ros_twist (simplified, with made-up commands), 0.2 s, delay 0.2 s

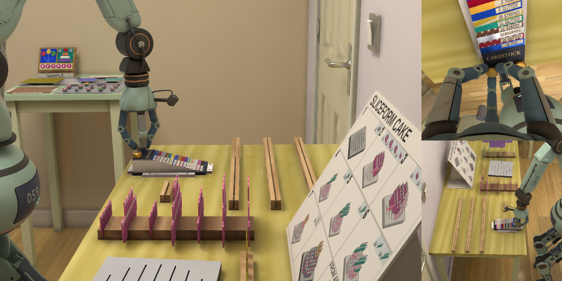R 295 126 59, 1 0 -100, -68 -73 0, 17, tips 0 -16 146, 15 8 145, -15 9 146. Base. Camera 543 -1264 463, -5 96 -27, 100 5 -2

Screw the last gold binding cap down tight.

twist: {linear: {x: -0.002, y: 0.000, z: 0.003}, angular: {x: 0.00, y: 0.00, z: 1.40}}
gripper: {position: 0.032}
thumb: {thumb_x: 0.000, thumb_y: -0.027, thumb_z: 0.000}
index: {index_x: 0.019, index_y: 0.013, index_z: 0.002}
middle: {middle_x: -0.017, middle_y: 0.012, middle_z: 0.001}
cmd_vel: {linear: {x: 0.000, y: 0.000}, angular: {z: 0.00}}
